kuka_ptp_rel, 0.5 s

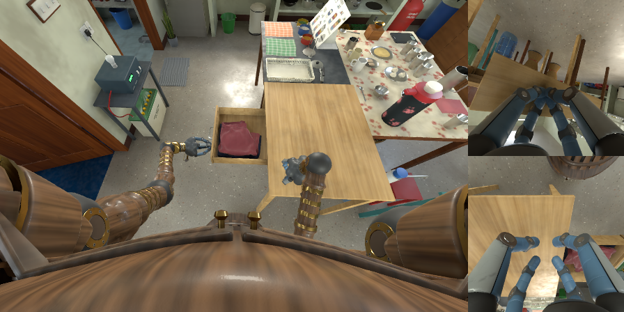R joints 14 -23 -5 138 0 -101 -54, 405 -277 265, 24 -1 -97, 70 70 16, 44, tips 0 -32 178, 32 0 179, 0 31 178, -31 0 179. L joints 20 17 0 45 65 -73 -138, 670 195 43, 36 -79 -50, 20 59 -78, 3, tips 0 11 179, 11 -1 180, 0 -12 180, -11 -1 180. Torso joints 537. Base. Camera 96 3 1077, 44 2 -90, 4 -100 0

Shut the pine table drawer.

R: PTP_REL {A1 0.04, A2 0.08, A3 0.07, A4 -0.09, A5 0.09, A6 -0.03, A7 -0.07}
R: GRIP(43.9)
L: PTP_REL {A1 -3.03, A2 -1.77, A3 -0.57, A4 2.58, A5 1.09, A6 2.48, A7 2.16}
L: GRIP(0.0)
L: SET_middle({middle_x 0.7, middle_y -0.9, middle_z -0.5})
L: SET_ring({ring_x -1.0, ring_y 0.2, ring_z -0.3})
SET_base({forward 0.0, left 0.3, turn_left 0.05})
